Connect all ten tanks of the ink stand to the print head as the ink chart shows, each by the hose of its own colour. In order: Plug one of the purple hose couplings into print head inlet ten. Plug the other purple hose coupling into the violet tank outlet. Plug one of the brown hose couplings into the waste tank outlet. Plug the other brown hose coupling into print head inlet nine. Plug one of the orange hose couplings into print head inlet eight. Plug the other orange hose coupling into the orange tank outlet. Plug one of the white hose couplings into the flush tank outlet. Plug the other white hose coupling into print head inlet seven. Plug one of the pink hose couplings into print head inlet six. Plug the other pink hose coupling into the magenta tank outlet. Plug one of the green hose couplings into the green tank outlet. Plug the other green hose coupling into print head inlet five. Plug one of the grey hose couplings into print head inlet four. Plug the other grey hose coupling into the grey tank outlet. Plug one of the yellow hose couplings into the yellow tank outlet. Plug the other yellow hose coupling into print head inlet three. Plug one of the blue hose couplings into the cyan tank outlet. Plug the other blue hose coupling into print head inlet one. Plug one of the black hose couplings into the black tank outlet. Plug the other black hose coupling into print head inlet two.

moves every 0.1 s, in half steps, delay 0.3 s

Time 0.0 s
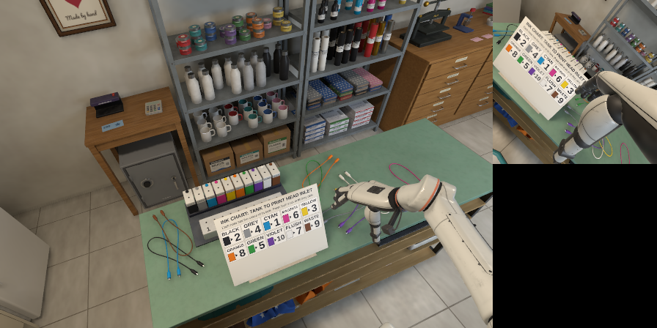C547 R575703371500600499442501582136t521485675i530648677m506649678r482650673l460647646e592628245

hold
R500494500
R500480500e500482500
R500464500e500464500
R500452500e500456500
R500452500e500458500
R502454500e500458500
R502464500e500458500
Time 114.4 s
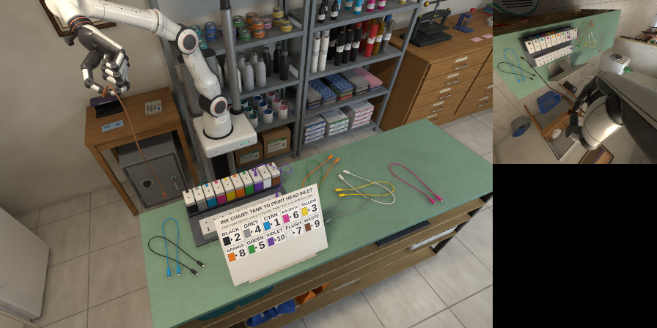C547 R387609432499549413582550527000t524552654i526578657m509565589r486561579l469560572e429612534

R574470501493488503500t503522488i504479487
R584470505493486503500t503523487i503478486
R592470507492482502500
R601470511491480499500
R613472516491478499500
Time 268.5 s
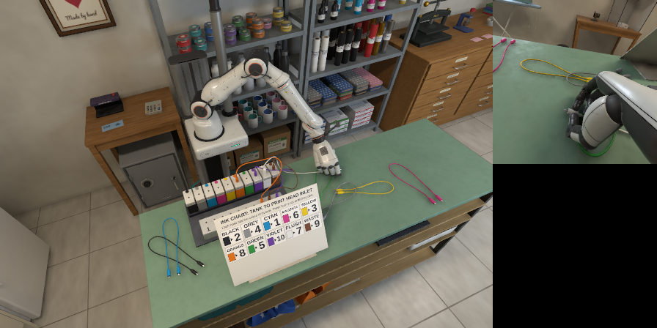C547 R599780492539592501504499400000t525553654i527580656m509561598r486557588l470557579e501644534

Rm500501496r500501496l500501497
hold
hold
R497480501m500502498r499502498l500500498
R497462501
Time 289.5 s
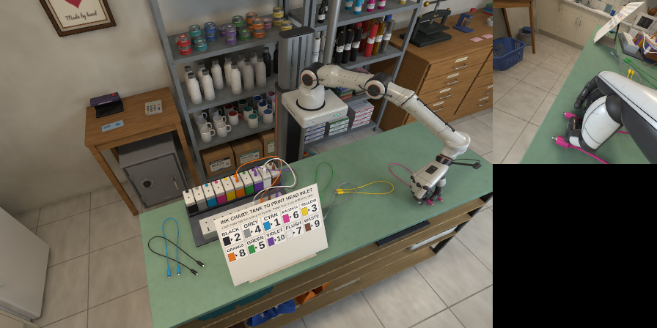C547 R691779437511595471406500466010t524544654i525589656m509562606r486557594l469556585e643683539

hold
R507498504
R515498506
R512502507
R505504503
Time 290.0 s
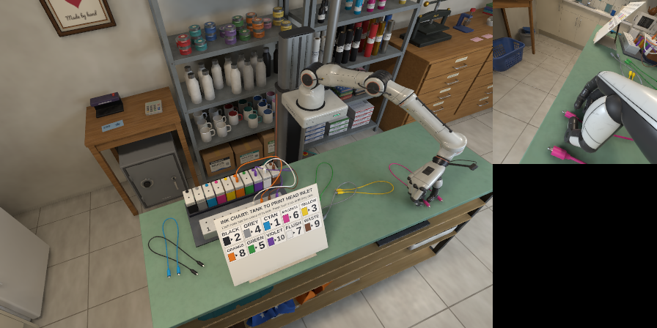C547 R687779436511595471406501466010t524544654i525589656m509562606r486557594l469556585e641680538

R501504503
hold
hold
hold
hold
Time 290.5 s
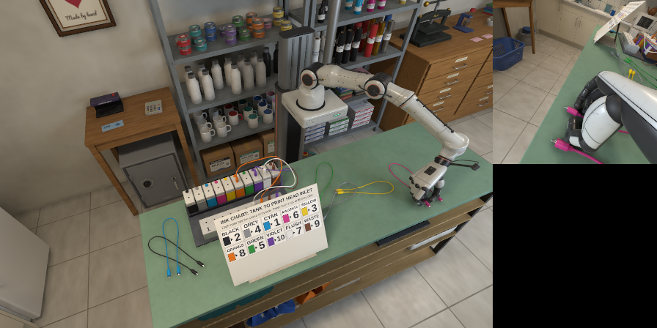C547 R690780437511595471406500466010t524544654i525589656m509562606r486557594l469556585e642683538

hold
hold
R496496502
hold
R497496501
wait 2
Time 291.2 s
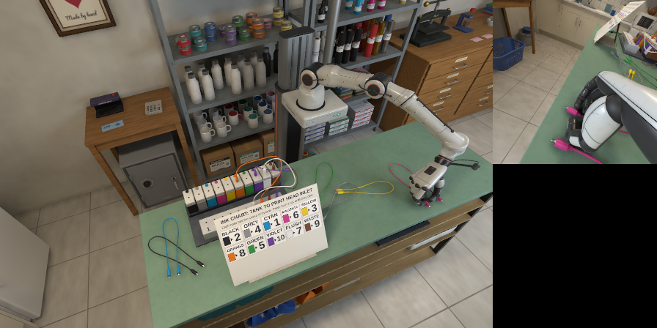C547 R690780437511595471406500466010t524544654i525589656m509562606r486557594l469556585e642683539

Rt500506500i500495500
R497500501
hold
R496500502t500502500i500495500
Rt500502500i500495500
R499498502i500495500
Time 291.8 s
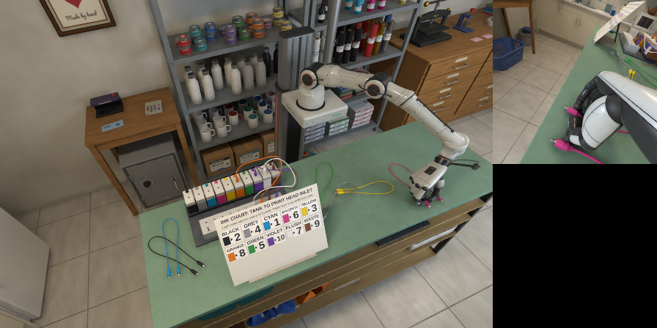C547 R690780437511595471406500466004t524548654i525586657m509561606r486557594l469556585e642683538

Rt500503500i500499499
Rt501506497i501492496m500500498r500500498l501500498
Rt502515492i503484491m500500495r500500496l501500496
Rt504521488i505477486r500500496
Ri504479487m500500495r500500496l501501496
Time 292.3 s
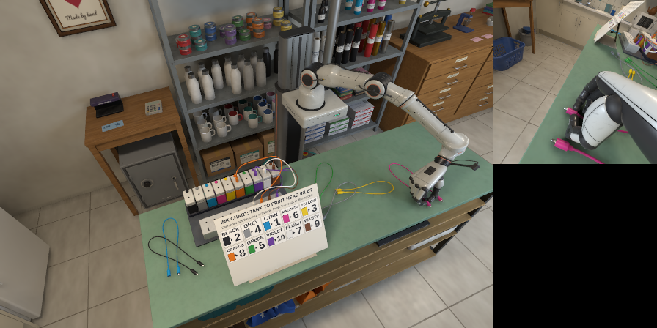C547 R690780437511595471406500466000t524551655i525582657m509561605r486557594l469556585e642683538

Rt504522488i505479487m500500495r500500496l501501496
R497494501r500501496
R497486501t503522488m500500496r500501496l500501497
R496476502m500500496r500501496l500501497
R496466502
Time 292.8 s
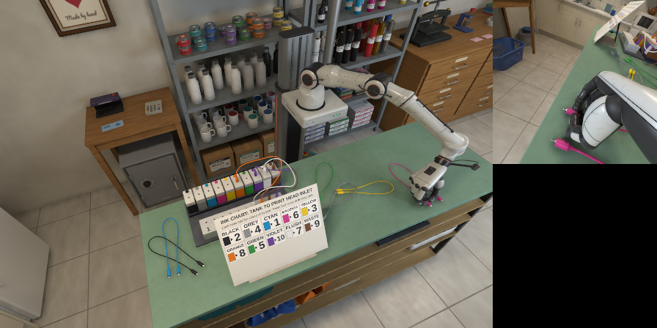C547 R690781437511595471406500466000t524553654i527579656m509561598r486557588l470557579e643683538

R496458502m500500496r500501496l500501497
R500446504
R500440507m500501497r499501497l500501497
R503432514
R507426520t504522488m500502498r499502499
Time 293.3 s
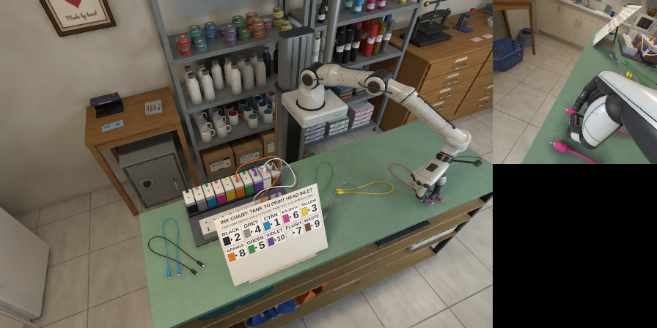C547 R690774437511595471406500466000t524553654i526579656m509561593r486558582l470558575e642678539

R511418528
R513414533
R515408537502506492500
R515408541503512483500
R516410547505516475500
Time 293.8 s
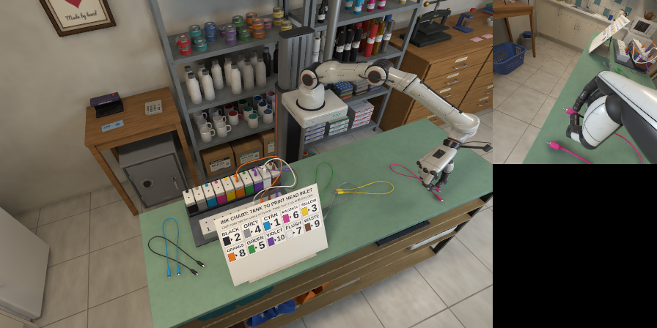C547 R692755441511595471406501465000t524553654i526579656m509563589r486560580l469559572e640667543

R515412549507520469500
R517410550512526465500
R517412550515528463500
R517414550516530461500
R516416551519532460500
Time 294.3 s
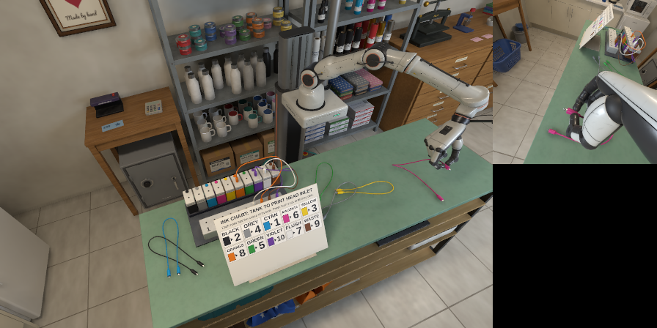C547 R698731452524593471404518477000t524553654i526579656m509564589r485560580l469559572e635650550

R518418552522532459500
R518420552525530459500
R518424552528530461500
R519426553530530462500
R520430552530528465500
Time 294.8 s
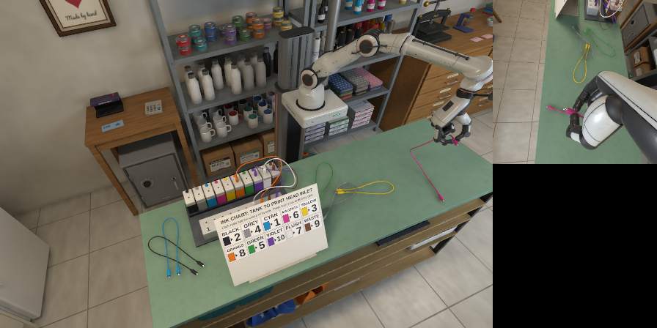C547 R705708466548584473415552509000t524553654i526579656m509564589r485560580l469559572e627638555

R522428553533526464500
R521430554537524466500
R523430555538524467500
R525430557542522469500
R525430559543520470500
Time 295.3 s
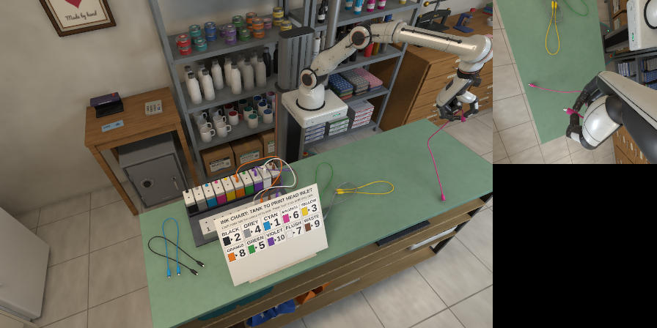C547 R712689480567571477443569545000t524553654i526579656m509564589r485560580l469559572e619630558

R527428560545518471500
R528428563544514473500
R529428564546512474500
R528428563547508477500
R527428560544504477500
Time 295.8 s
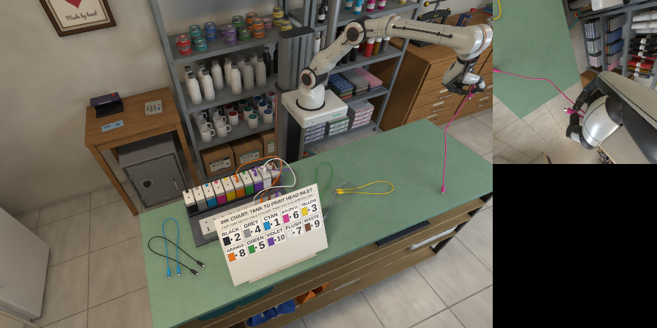C547 R720669496580559485474556579000t524553654i526579656m509564589r485560580l469559572e613627560

R528430559540502480500
R526434558535500481500
R524440554529498482500
R521446547525496485500
R518452541521494489500
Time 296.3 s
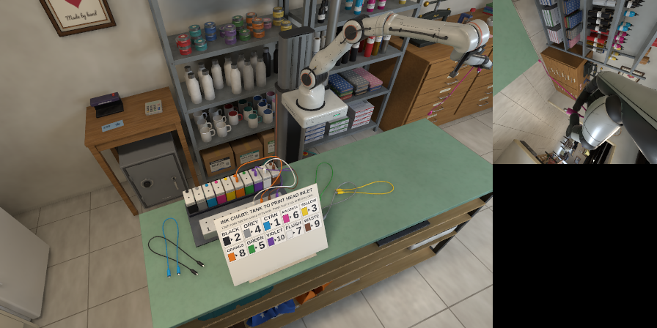C547 R729650513589546499489524597000t524553654i526579656m509564589r485560580l469559572e612625561

R516458535515494490500
R514464532511494490500
R511470525508496491500
R507474520506496494500
R502486513
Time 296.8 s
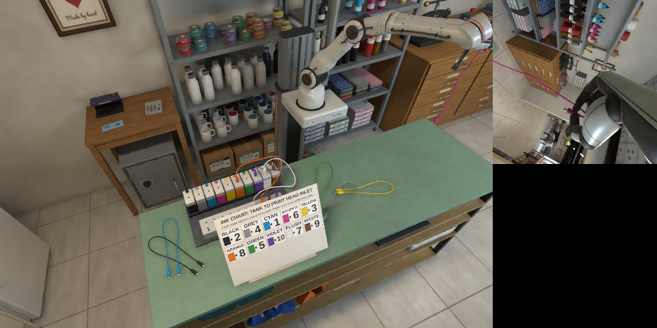C547 R736636526593536511487504599000t524553654i526579656m509564589r485560580l469559572e613626562

hold
R496498502501500498500
hold
hold
Ri504479488r500501499
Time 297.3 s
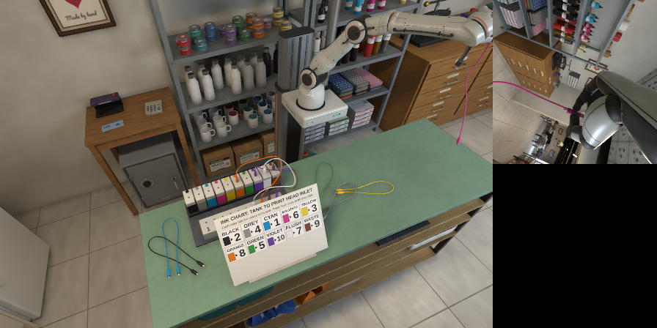C547 R738631530594532515485500599000t524553654i526579656m509564589r485560580l469559572e615626562

hold
hold
hold
hold
hold
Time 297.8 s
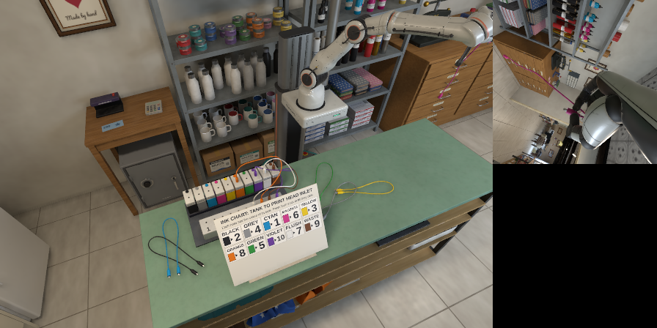C547 R738631530594532515485500599000t524553654i527579656m509564589r486561579l469559572e615626562

hold
Rt504523487i503479487
hold
hold
hold
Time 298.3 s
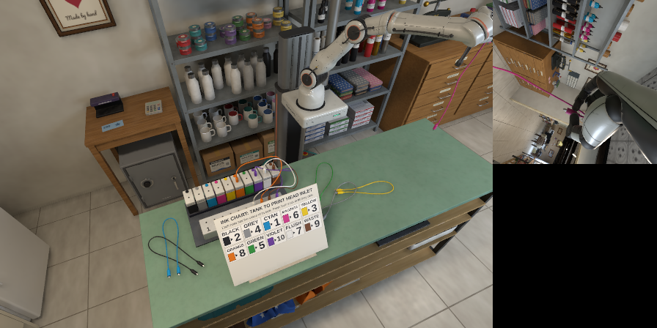C547 R738631530594532515485500599000t525553654i527579657m509564589r486561579l469559572e615626562

hold
hold
hold
B500499500
B500495500
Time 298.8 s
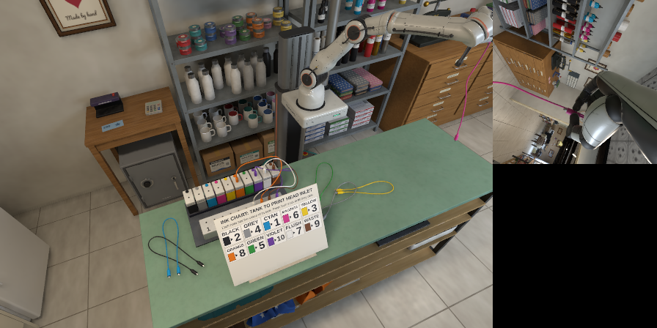C547 R738631530594532515485500599000t524553654i526579656m509564589r486561579l469559572e615626562

B500488500
B500481500
B500475500
B500469500
B500463500
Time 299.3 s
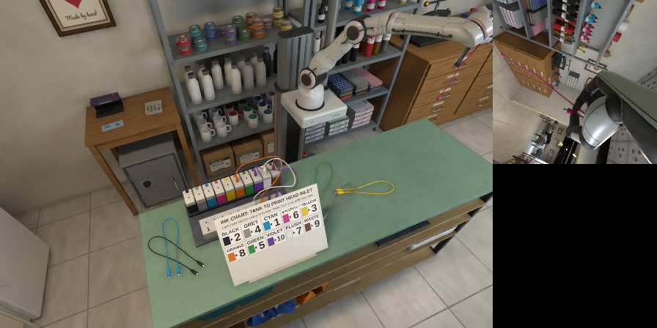C547 R737631530594532515485500599000t524553654i526579656m509564589r486561579l469559572e612626561

B500457501
B500452501
B500448500
B500443500
B500439500
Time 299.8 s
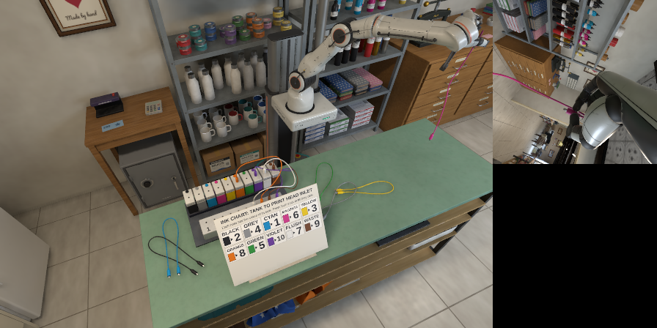C547 R719631524594532515484500599000t524553654i526579656m509564589r486561579l469559572e595626555

B500435500
B500432500
B500430501
B500429501
B500427500
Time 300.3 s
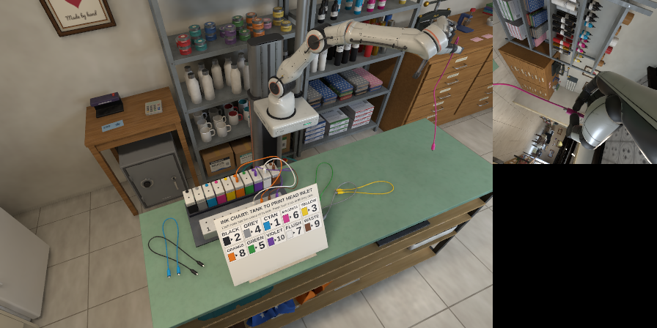C547 R690631513594532515484500599000t524553654i526579656m509564589r486561579l469559572e566626544

B500426500
B500426501
B500427501
B500428500
B500430500
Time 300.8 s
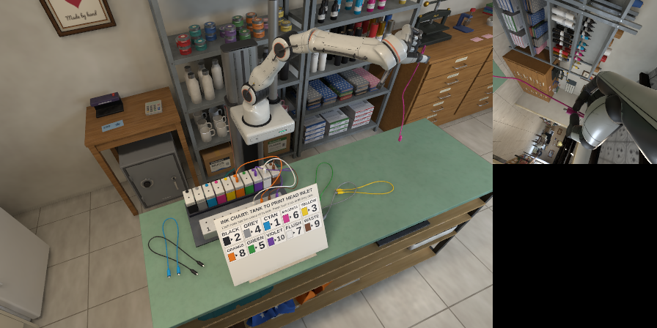C547 R654631500594532515484500599000t524553654i526579656m509564589r486561579l469559572e530626531

B500432500
B500436500
B500440500
B500444501
B500448501
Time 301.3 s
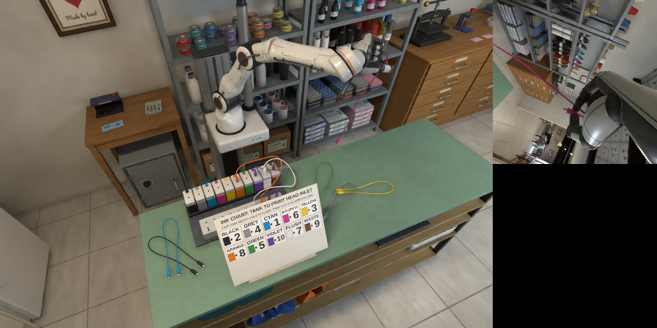C547 R617631486594532515484500599000t524553654i526579656m509564589r486561579l469559572e494626517

B500453500
B500457500
Rt505523487i504480488 B500464500
B500469500
B500476500
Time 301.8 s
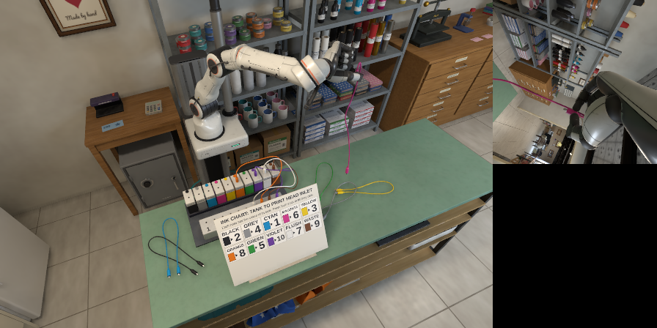C547 R589631476594532515484500599000t524553654i526579656m509564589r486561579l469559572e466626507

B500482500
B500489500
B500495500
hold
hold
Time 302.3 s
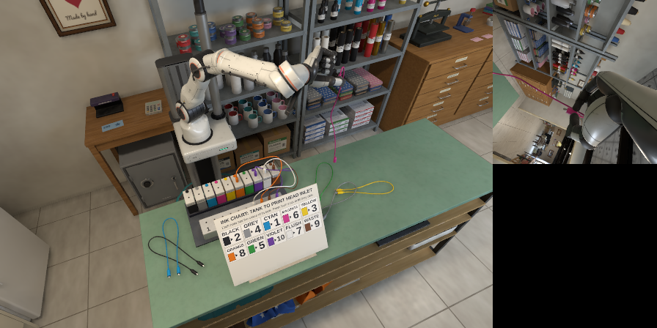C547 R575631471594532515484500599000t524553654i526579656m509564589r486561579l469559572e451626502

hold
R495496501
hold
hold
hold
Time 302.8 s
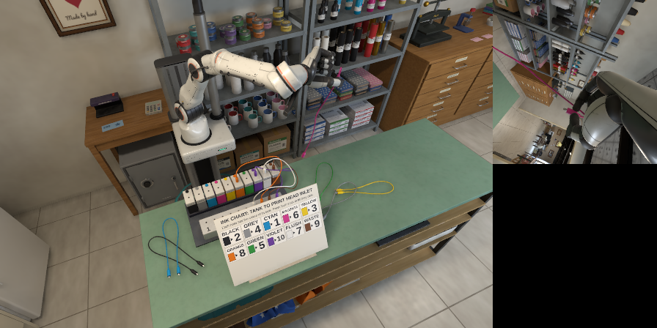C547 R574631471594532515484500599000t524553654i526579656m509564589r486561579l469559572e450626501

hold
hold
hold
hold
hold
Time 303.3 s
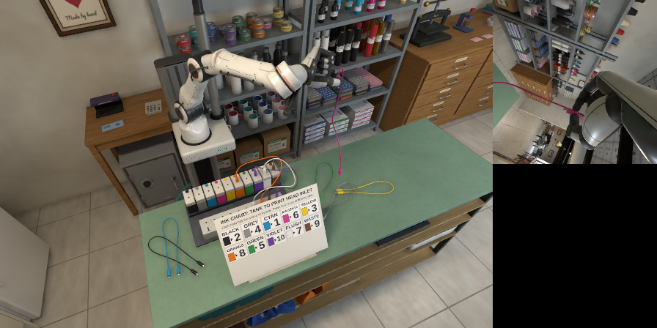C547 R574631471594532515484500599000t524553654i526579656m509564589r486561579l469559572e450626501

hold
hold
hold
hold
hold
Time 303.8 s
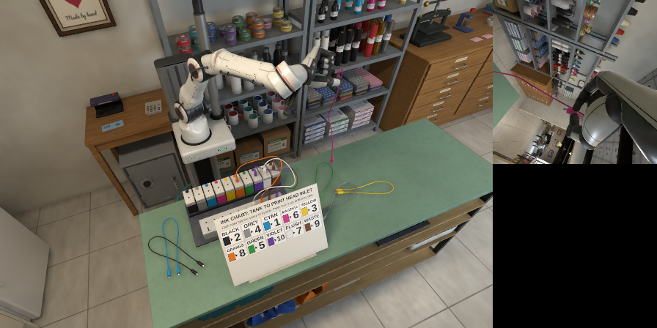C547 R574631471594532515484500599000t524553654i526579656m509564589r486561579l469559572e450626501

hold
hold
hold
hold
hold
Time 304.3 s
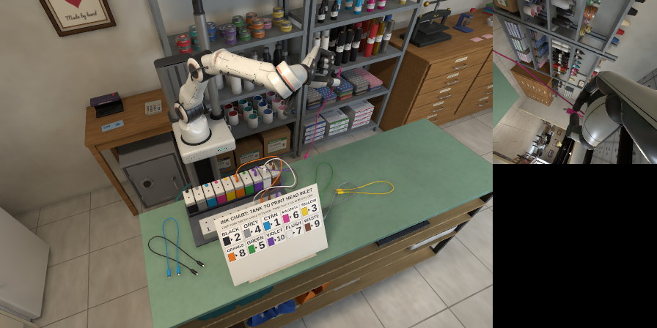C547 R574631471594532515484500599000t524553654i526579656m509564589r486561579l469559572e450626501

hold
hold
hold
hold
hold
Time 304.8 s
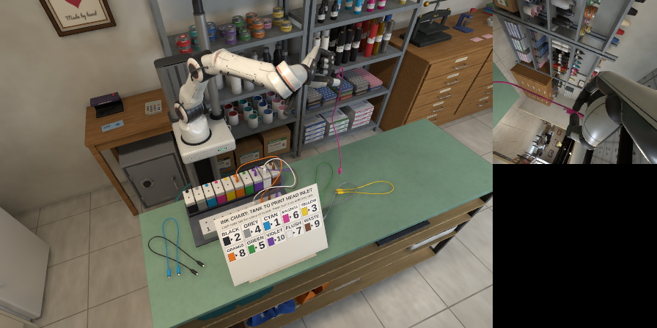C547 R574631471594532515484500599000t524553654i526579656m509564589r486561579l469559572e450626501

Rt506523486
hold
hold
hold
hold
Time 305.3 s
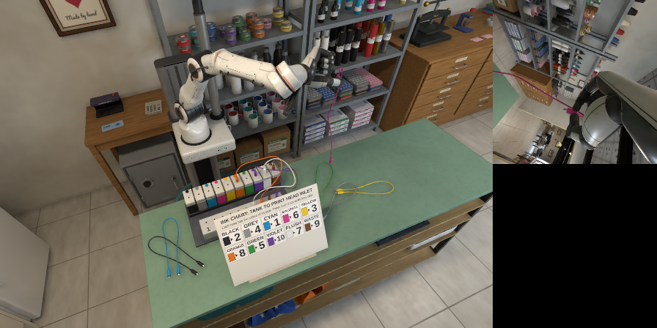C547 R574631471594532515484500599000t525553654i526579656m509564589r486561579l469559572e450626501

hold
hold
hold
hold
hold
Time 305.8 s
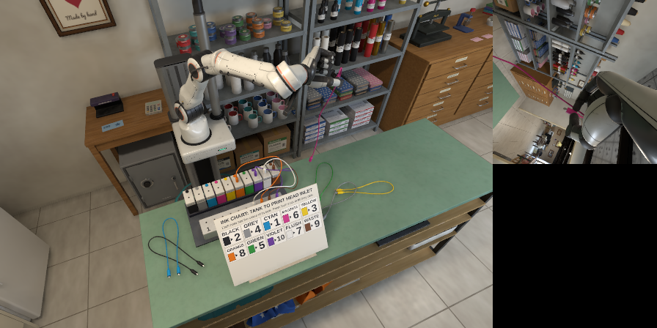C547 R574631471594532515484500599000t525553654i526579656m509564589r486561579l469559572e450626501

hold
hold
hold
hold
hold
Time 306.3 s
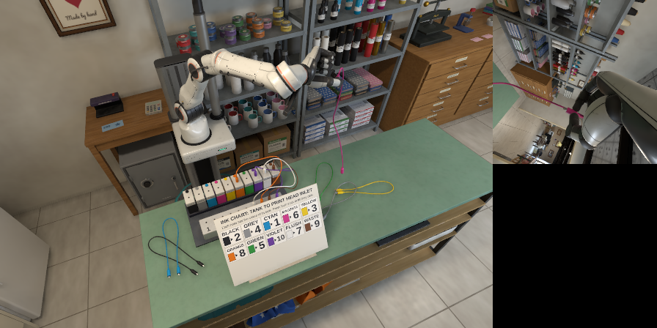C547 R574631471594532515484500599000t525553654i526579656m509564589r486561579l469559572e450626501

hold
hold
hold
hold
hold
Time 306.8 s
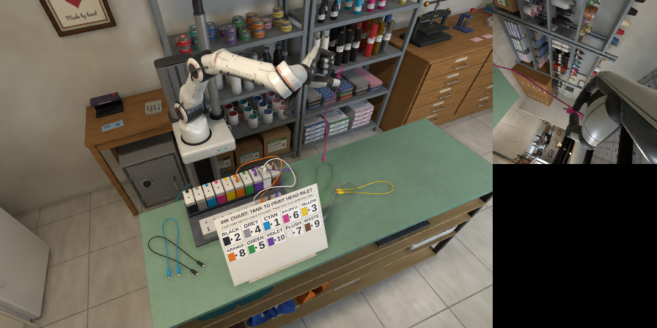C547 R574631471594532515484500599000t525553654i526579656m509564589r486561579l469559572e450626501

hold
hold
hold
hold
hold
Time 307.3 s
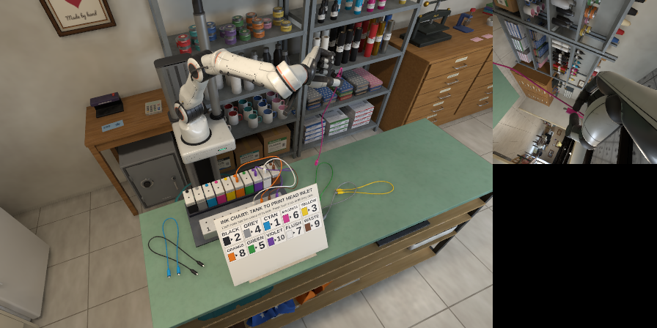C547 R574631471594532515484500599000t525553654i526579656m509564589r486561579l469559572e450626501

hold
hold
hold
hold
hold
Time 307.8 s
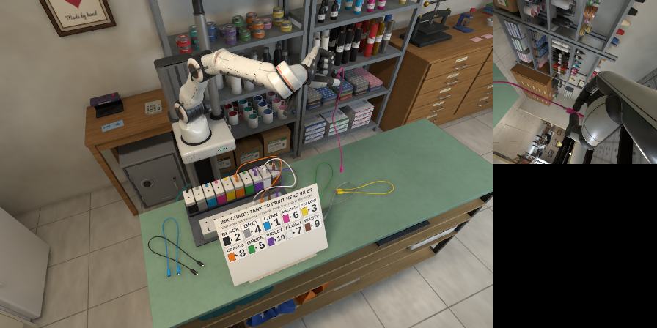C547 R574631471594532515484500599000t525553654i526579656m509564589r486561579l469559572e450626501

hold
hold
hold
hold
hold
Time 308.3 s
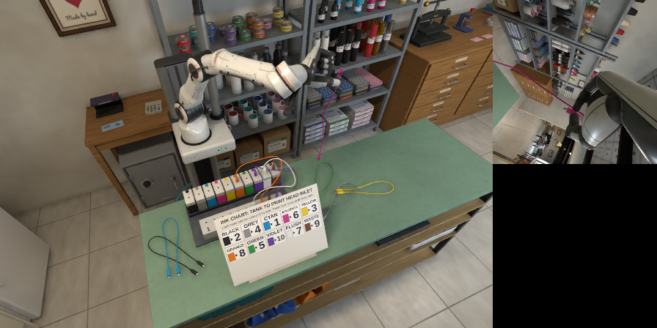C547 R574631471594532515484500599000t525553654i526579656m509564589r486561579l469559572e450626501

hold
hold
hold
hold
hold
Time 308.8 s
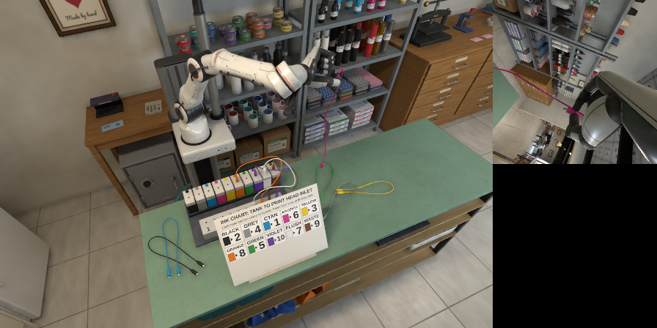C547 R574631471594532515484500599000t525553654i526579656m509564589r486561579l469559572e450626501

hold
hold
hold
hold
hold
